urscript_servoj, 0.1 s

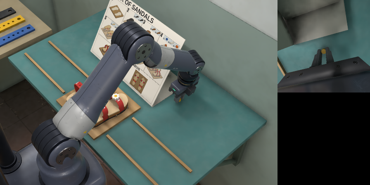R joints 3 55 71 12 55 -101, 596 7 26, 0 17 -98, 100 0 0, 16. Torso joints 481. Base. Camera -180 -645 1176, 44 50 -75, 76 -65 0
servoj([0.0604, 0.9631, 1.2378, 0.2138, 0.9623, -1.7583])
rq_move(219)
set_torso([0.481])
set_base([0.000, 0.000, 0.0000])

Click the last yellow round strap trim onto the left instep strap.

servoj([0.0666, 0.8414, 1.3902, 0.2186, 0.9094, -1.6458])
rq_move(237)
